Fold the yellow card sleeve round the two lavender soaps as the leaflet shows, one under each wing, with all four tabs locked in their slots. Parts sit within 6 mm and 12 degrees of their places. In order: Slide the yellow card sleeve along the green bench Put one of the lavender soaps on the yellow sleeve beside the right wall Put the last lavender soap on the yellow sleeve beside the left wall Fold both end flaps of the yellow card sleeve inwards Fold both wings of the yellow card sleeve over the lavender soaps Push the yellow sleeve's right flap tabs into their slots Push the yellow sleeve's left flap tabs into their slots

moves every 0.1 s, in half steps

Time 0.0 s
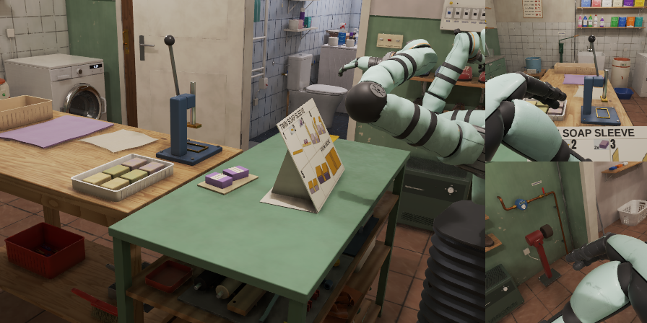C520 R710561698496559581600505501080t513490603i518589604m503590605e664604652 L582556595488562577597524496081t513510603i518411604m503411605e567555505

R503498499 L503498499
B502497503
B508488512
B517476523
L505498513 B524466532
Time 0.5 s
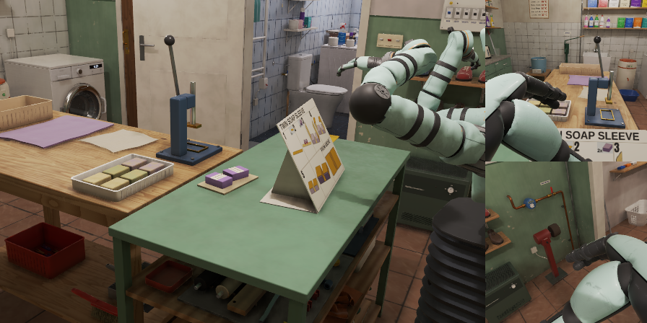C520 R703560706492558581600505506080t513490603i518589604m503590605e661604657 L581556597484562577597524501081t513510603i518411604m503411605e569556507

B529459540
B533455544
B534454545
B533455544
R501492489 B529461539
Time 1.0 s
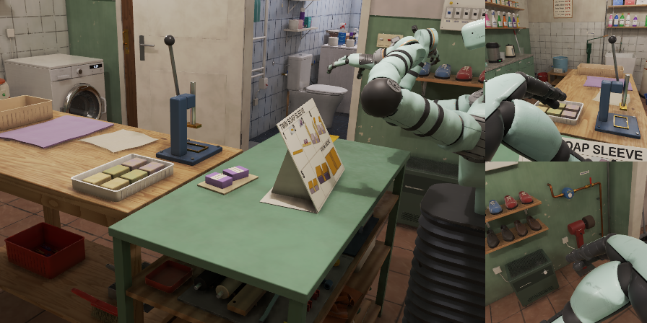C520 R677562739479559578597505523080t513490603i518589604m503590605e645604681 L575556611471563572596524517081t513510603i518411604m503411605e579556518

B523469531
B515478521
B507489510
hold
hold
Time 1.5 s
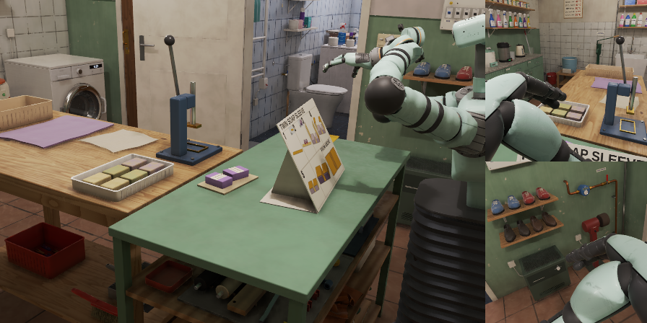C520 R668561746475559577596505528080t513490603i518589604m503590605e636604690 L573556614467562571594524522081t513510603i518411604m503411605e582555522

hold
hold
hold
hold
hold
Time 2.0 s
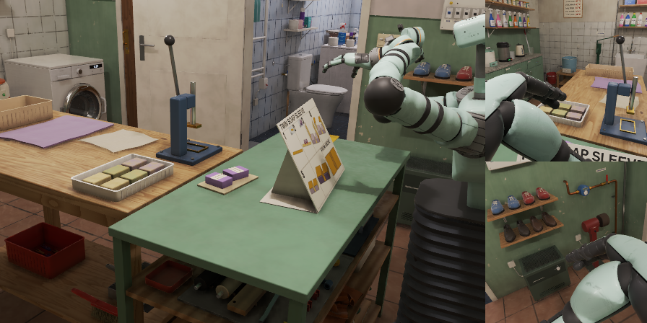C520 R668562747475559577596505528080t513490603i518589604m503590605e637604690 L573556614468563571595524522081t513510603i518411604m503411605e582555522

hold
hold
R469500509508488479500 L487498496486502493500
R434506521514476458500 L471500495470502485500
R421508524515472452500 L466502497466502483500
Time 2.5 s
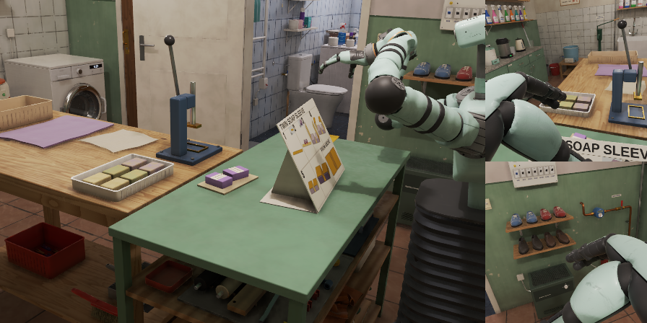C520 R659562749478558578591483538080t513490603i518589604m503590605e639611690 L569557613473574561596520518081t513510603i518411604m503411605e582555523

R421508524515470452500e537560511 L467502495466504483500
R424506523516468454500e542552519 L470500492466504483500
R425506521516468454500e542544523 L471500490466504483500
R425506521517470453500 L473504487464506487500
R425506521517470453500 L472508484465510489500
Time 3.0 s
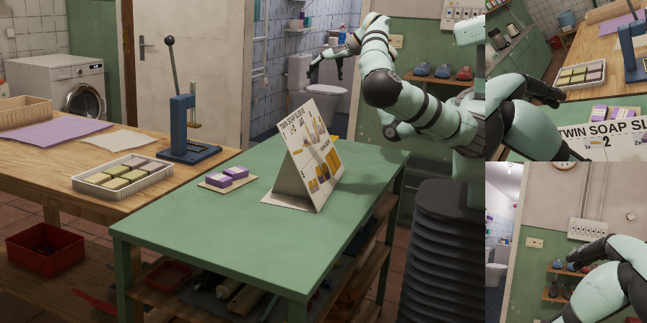C520 R637565756483556581559440554080t513490603i518589604m503590605e650624695 L560559609489594533599509507081t513510603i518411604m503411605e581552528

R425506521515468452500 L476512481466514492500
R425508521515468452500e547510536 L479518474466516497500
R427512517515470452500e548504539 L485520468469520500500
R429514516515472452500 L490522466470522501500
R433518514513472451500 L495526464471524504500
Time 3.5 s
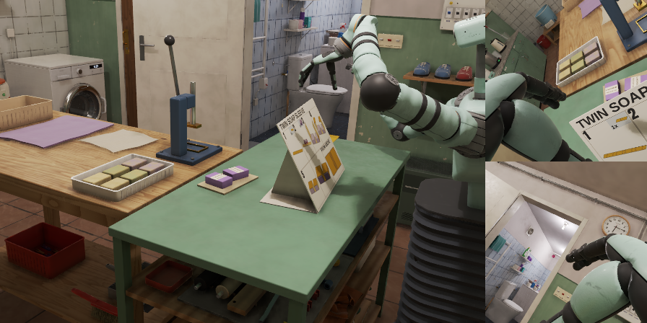C520 R616568762487553584509416554080t513490603i518589604m503590605e661626704 L555566601494600505599507486081t513510603i518411604m503411605e581554528

R436522513514472449500 L496528462472528506500
R437526511514474449500 L497528461477530506500e495540475
R438530507512476448500 L500528460479530507500
R441532507510476447500 L503528457478530509500
R444534506510476447500e523470529 L503530457478530509500
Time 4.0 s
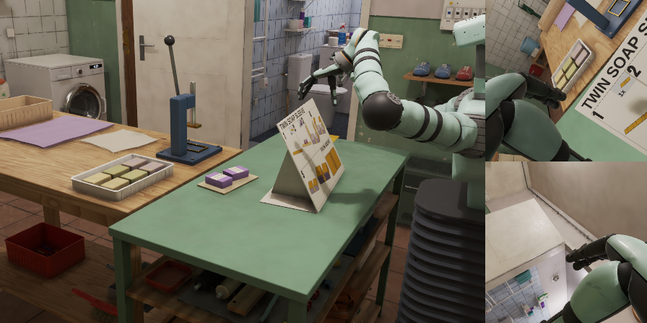C520 R599577765494548588456420541080t513490603i518589604m503590605e669622712 L554575589484598485590508456081t513510603i518411604m503411605e581563519

R446538505510478447500 L505530458480530508500
R449540504510478447500 L505530458480532508500
R450540502510476447500 L502530459479532507500
R453540501509476446500 L502530459479530507500
R460540500506474447500e499482506 L505530458479530507500e522534460
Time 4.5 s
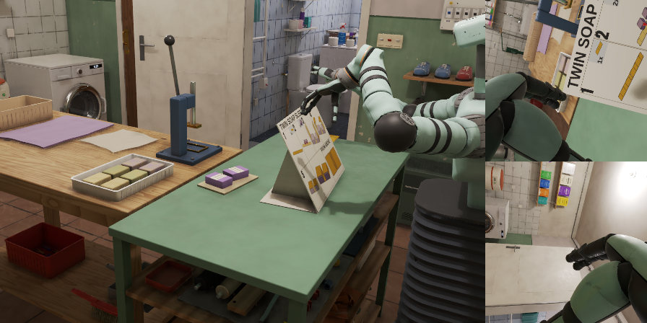C520 R584590766499541591415451521080t513490603i518589604m503590605e671614717 L554584577469591474572504430081t513510603i518411604m503411605e585572506

R465538498505472449500e504464515 L504528460480528508500e523532462
R472540497504470451500 L503516475487518505500
R481540497501468449500
R489540495497466452500
R496540494494464454500
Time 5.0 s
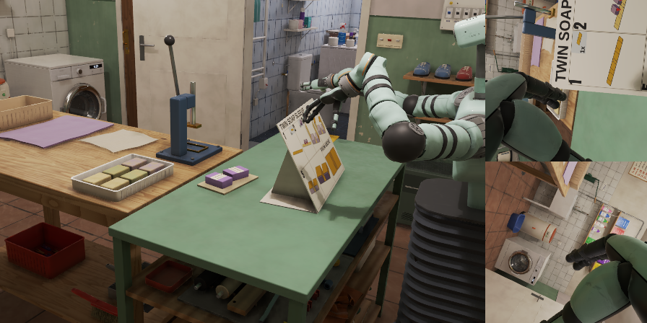C520 R578602765491542590400496492080t513490603i518589604m503590605e673605721 L554587573464588470563500423081t513510603i518411604m503411605e589576500

R504538491491462455500
R514538489489460459500
R528540489484456465500
R538544490479454470500
R552546494476452477500
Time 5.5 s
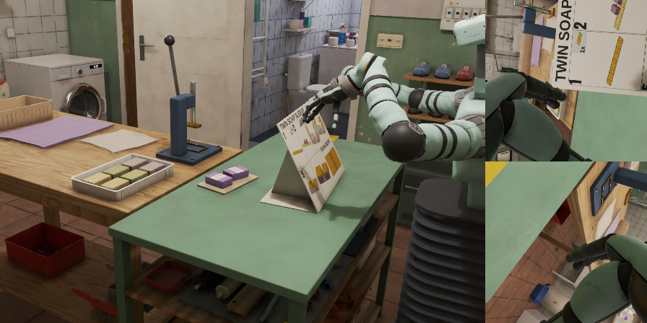C520 R583615762473559576416525452080t513490603i518589604m503590605e681599725 L554587573464588470563500423081t513510603i518411604m503411605e589576500

R563546495470450488500
R574546494468452497500
R582546496464454505500
R586544498462454508500
R580540497464458509500
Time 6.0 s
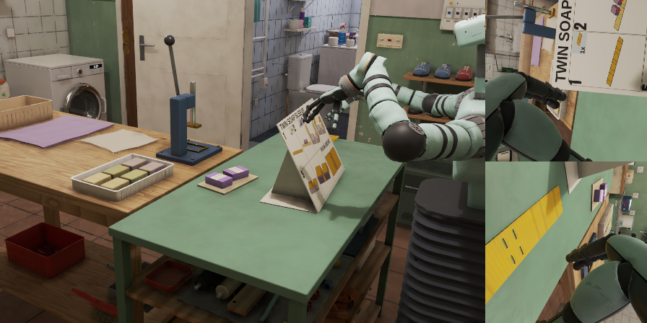C520 R603629759446576537447503415080t513490603i518589604m503590605e697604726 L554587573464588470563500423081t513510603i518411604m503411605e589576500

R548524497477474506500
hold
R502500496
hold
hold
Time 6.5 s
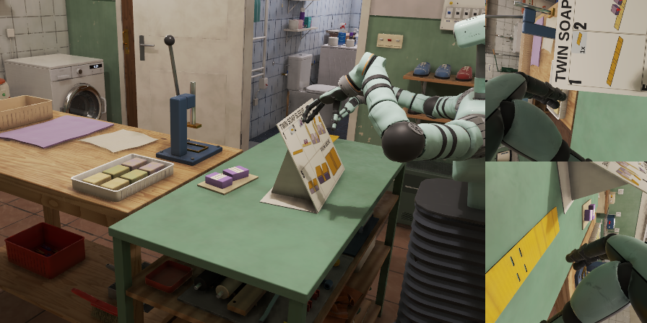C520 R607631759442577527453496412080t513490603i518589604m503590605e699607726 L554587573464588470563500423081t513510603i518411604m503411605e589576500

hold
R504496500 L504496497
R505494498 L504496496
hold
hold
hold
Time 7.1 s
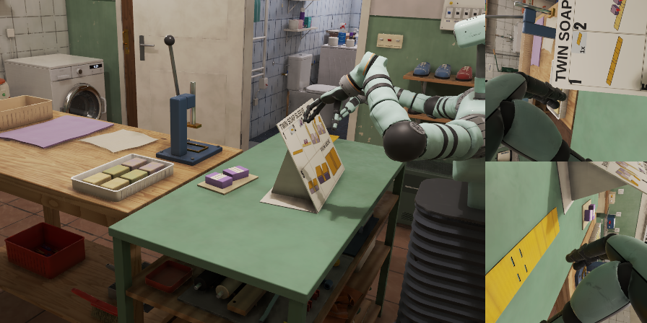C520 R607631759442577527453496412080t513490603i518589604m503590605e699607726 L554587573464588470563500423081t513510603i518411604m503411605e589576500

R473526482500498500500
R445558466
R437568460500498500500
R439566461
R446566464
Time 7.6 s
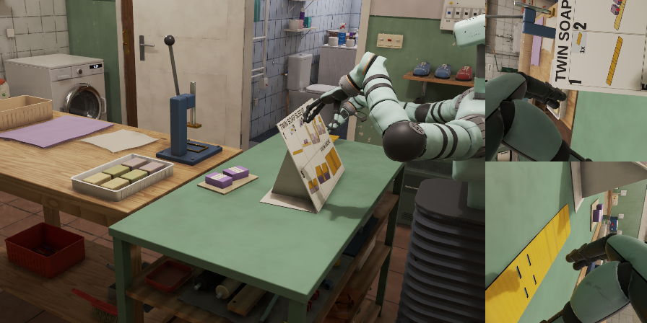C520 R594646751442577526455496411080t513490603i518589604m503590605e689615722 L554587573464588470563500423081t513510603i518411604m503411605e589576500

R457560470502498501500
R476548481
R495534493
R502516496
hold
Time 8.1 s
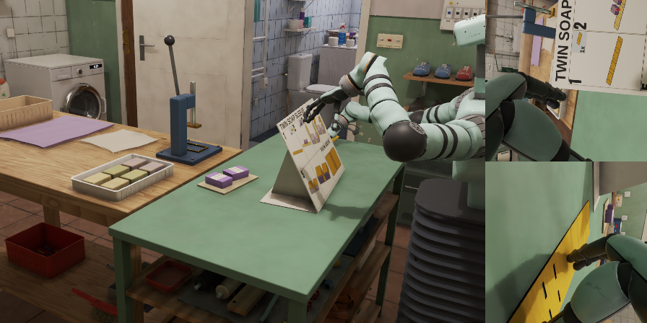C520 R588657747441577526456496410080t511489603i517589604m503590605e682620718 L554587573464588470563500423081t513510603i518411604m503411605e589576500

hold
Rt502500500
R505500498
R533500487499488497500t503501500
R563500476499476493500i502500500
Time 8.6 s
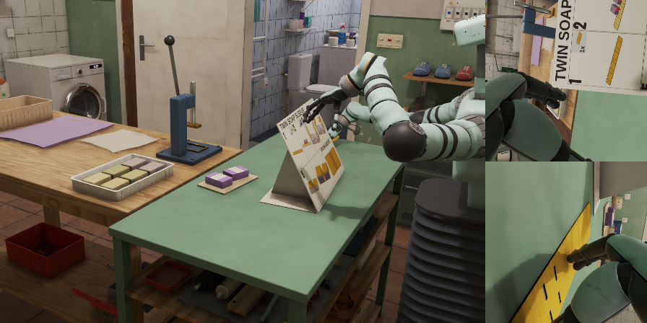C520 R590658746441577524459496409080t511489603i517590604m503590605e685621719 L554587573464588470563500423081t513510603i518411604m503411605e589576500

R576500468497472492500t504501501
R577500467497472492500t504501501
R574500463497472492500
R570500459496470489500i502499501
R567502455498470490500
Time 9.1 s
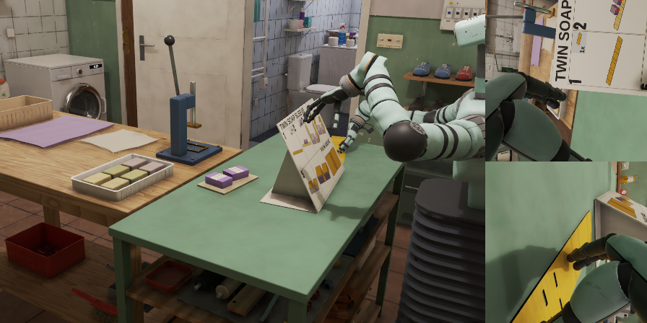C520 R610657736443582507484497401080t513489603i517590604m503590605e700620721 L554587573464588470563500423081t513510603i518411604m503411605e589576500

R564502451498470490500i502498501
R561500445498470490500t503502501
R554500440500472491500e533486505
R545502440499474493500i503500500e527486504
R539502443499478493500e520492501
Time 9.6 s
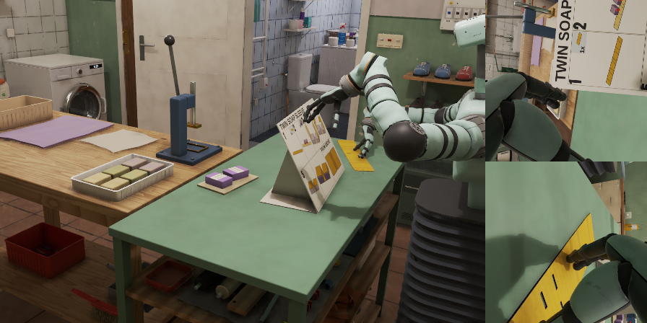C520 R625657720448585493509497400080t513488603i517588604m503590605e711617722 L554587573464588470563500423081t513510603i518411604m503411605e589576500

R526502461500484496500
R515498478499490497500t502503501
R509478491499496497500
R504460496i502502499
R502466496t499500500i499503499
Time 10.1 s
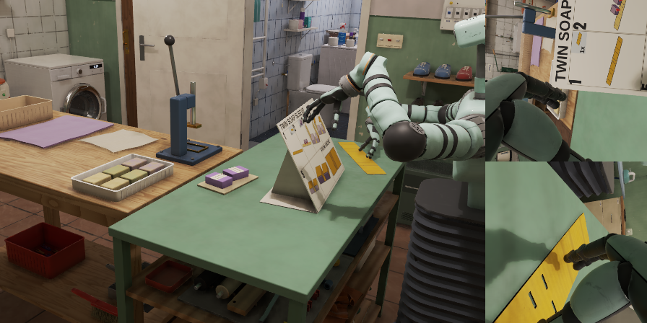C520 R628653715451587489516497401080t515491604i520587605m503590605e713614723 L554587573464588470563500423081t513510603i518411604m503411605e589576500

Rt498499500i498503499
Rt498499499
Rt499499500
hold
hold
hold
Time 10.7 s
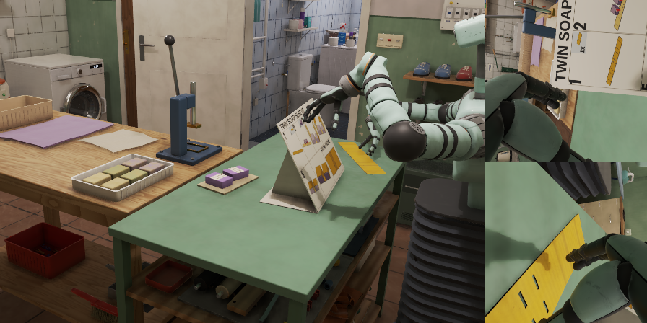C520 R628652714451587489516497401080t513490603i518589604m503590605e713613723 L554587573464588470563500423081t513510603i518411604m503411605e589576500

R500498500
hold
hold
hold
R497456492502504501500
R490416484501510503500
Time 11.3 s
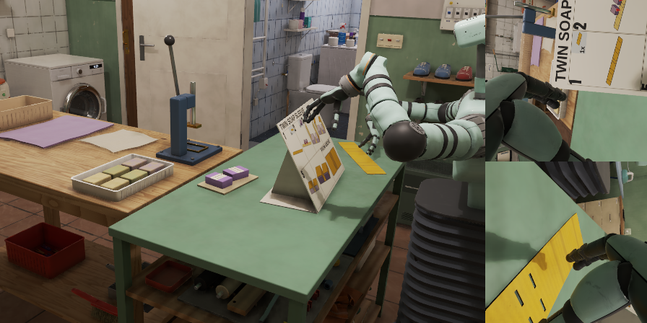C520 R628648714451587490515497401080t513490603i518589604m503590605e713611724 L554587573464588470563500423081t513510603i518411604m503411605e589576500

R482410473501518503500
R473414464502526505500
R467416459501528507500
R467416459501528507500
R468416460502528505500
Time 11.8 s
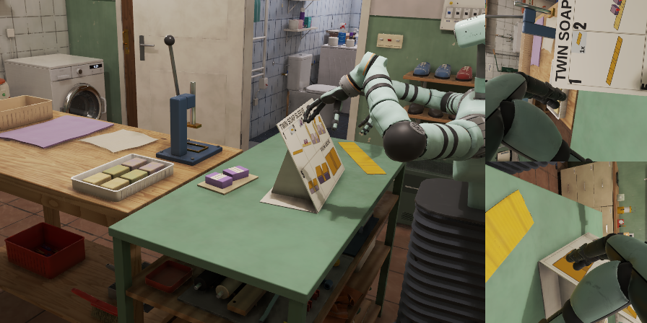C520 R620624705447584504492500400080t513489603i518589604m503590605e713601726 L554587573464588470563500423081t513510603i518411604m503411605e589576500

R468416457501530507500
R468416457501530507500
R467416459501528507500
R467416459501528507500
R467416459501528507500
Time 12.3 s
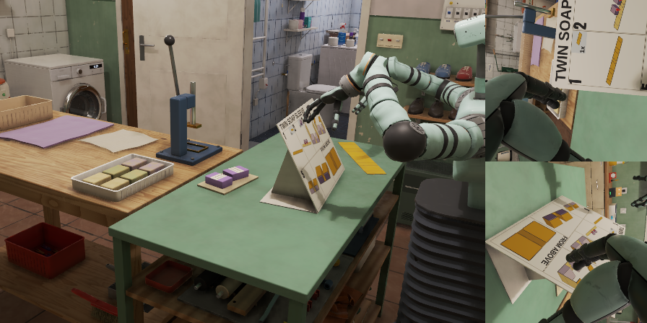C520 R610602695446582521464501407080t513489603i518589604m503590605e705588728 L554587573464588470563500423081t513510603i518411604m503411605e589576500

R467416459503528508500
R470422461503528508500
R481450475500516504500
R495480491499504502500
hold
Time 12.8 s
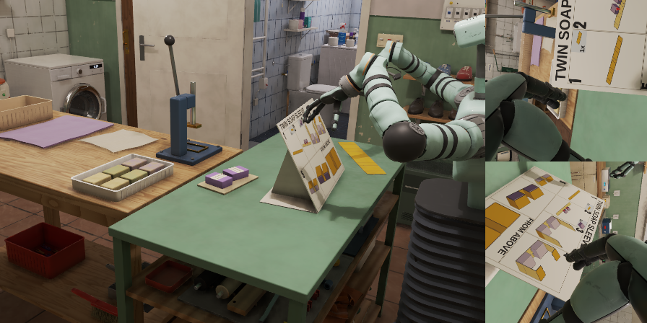C520 R604587687448579532448500415080t513489603i518589604m503590605e694579728 L554587573464588470563500423081t513510603i518411604m503411605e589576500

hold
R502498501
hold
B500501500
B500506500
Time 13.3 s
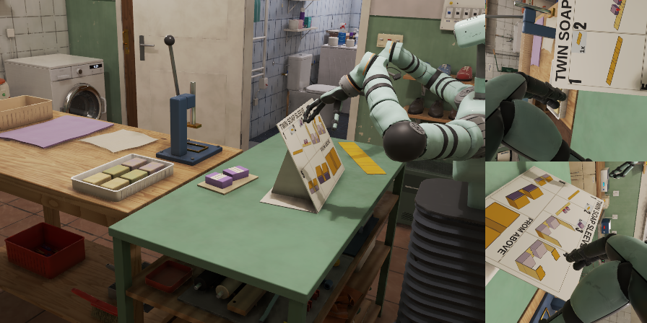C520 R604587688448579532448500415080t513489603i518589604m503590605e694580728 L554587573464588470563500423081t513510603i518411604m503411605e589576500

B500512499
L499498493 B499519499
B498525499
B498531499
B498537499
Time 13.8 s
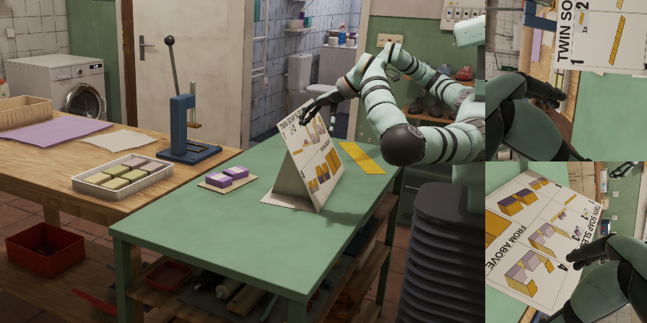C520 R599587677448579532448500415080t513489603i518589604m503590605e690580717 L550587563464588470563500423081t513510603i518411604m503411605e584576489

B498542498
B498547498
B498552498
B498556498
B497560497
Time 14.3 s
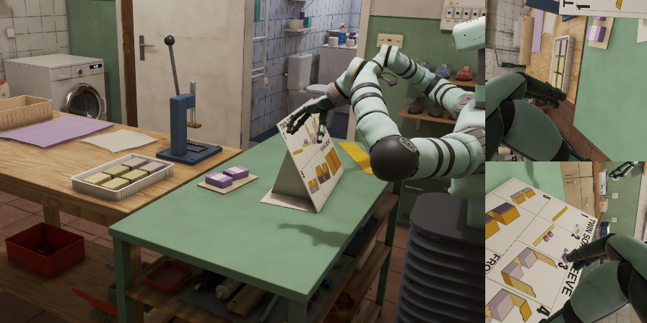C520 R589587654448579532447500415080t513489603i518589604m503590605e680580692 L538587539464588470563500422081t513510603i518411604m503411605e572576465

B497563497
B497566498
B496568498
B496569497
B497571497
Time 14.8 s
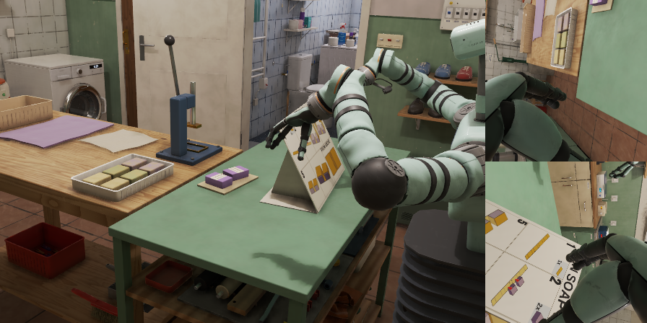C520 R574587620448579533446500416080t513489603i518589604m503590605e666580659 L523587506463588471562500421081t513510603i518411604m503411605e556576433

B497572497
B497571497
B497570497
B497569497
B496567497
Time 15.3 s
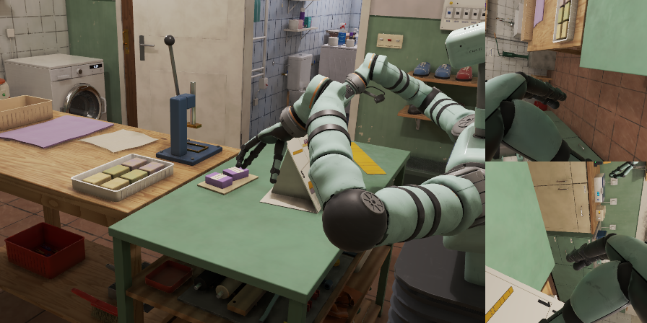C520 R558587585449579534445500416080t513489603i518589604m503590605e650580623 L505587472463588471561500421081t513510603i518411604m503411605e538576398

B496564497
B497561498
B498558498
B498554498
B497549498
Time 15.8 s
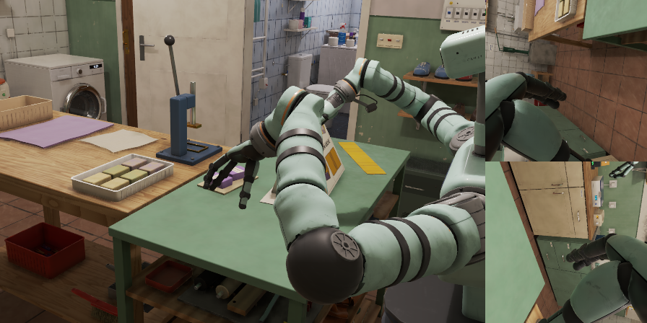C520 R544586556449579534444500417080t513489603i518589604m503590605e637580593 L490587443463588472560500420081t513510603i518411604m503411605e522576369

B497545498
B498540498
B499534499
B499527499
B499521499
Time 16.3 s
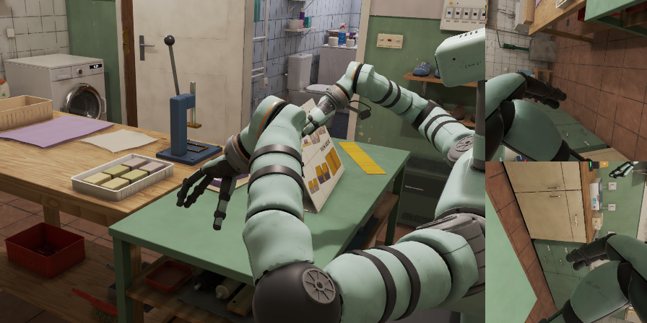C520 R536586537449579535444500417080t513489603i518589604m503590605e629580574 L481587425463588472560500420081t513510603i518411604m503411605e513576351

B499515499
B500509500
hold
hold
hold
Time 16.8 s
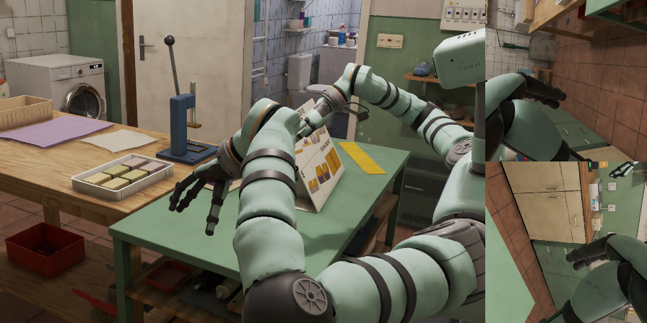C520 R534587534449579534444500417080t513489603i518589604m503590605e627580570 L479587421463588472560500420081t513510603i518411604m503411605e510576347

hold
hold
hold
hold
hold
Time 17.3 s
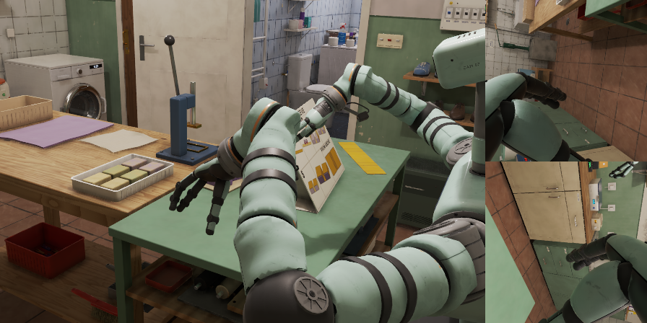C520 R534587534449579534444500417080t513489603i518589604m503590605e627580570 L479587421462588472560500420081t513510603i518411604m503411605e511576347

hold
B500501498
B500505493
B500510486
B501514479
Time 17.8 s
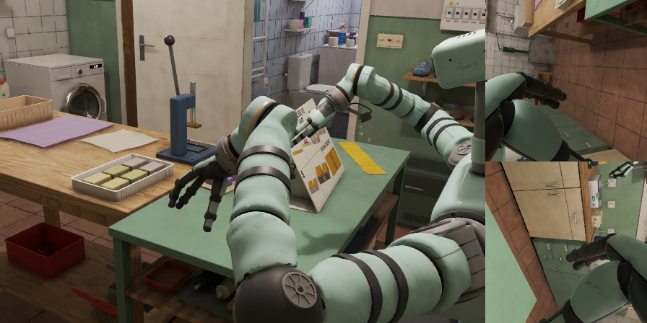C520 R536587534450579536441500419080t513489603i518589604m503590605e629580568 L478586424461588473557500418081t513510603i518411604m503411605e508576348

B501518473
B501522466
B502526460
B503530455
B503533449
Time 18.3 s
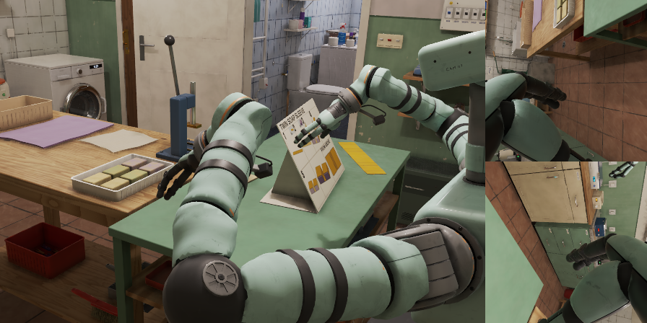C520 R544587534456579543430500429080t513489603i518589604m503590605e639580554 L469586433458588479544500410081t513510603i518411604m503411605e489576353

B503537444
B503540439
B504542435
B504545431
B505548427
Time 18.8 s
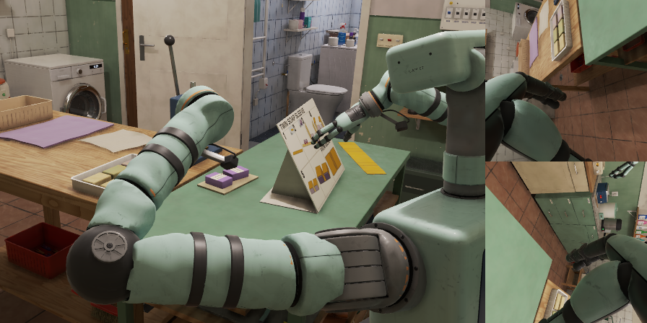C520 R556587530468579552414500449080t513489603i518589604m503590605e653580527 L459587451454588490520500402081t513510603i518411604m503411605e459576368

B505550424
B505551422
B506552420
B506553419
B506554418
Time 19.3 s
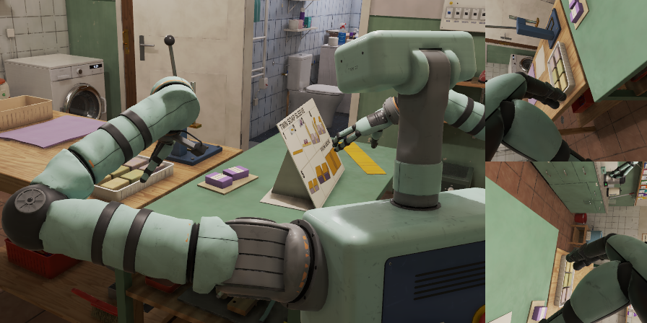C520 R569587521486579560403500477080t513489603i518589604m503590605e661580489 L452587475453588505490500401081t513510603i518411604m503411605e428576396

B506554418
B505554418
B505553419
B506552420
B506551421
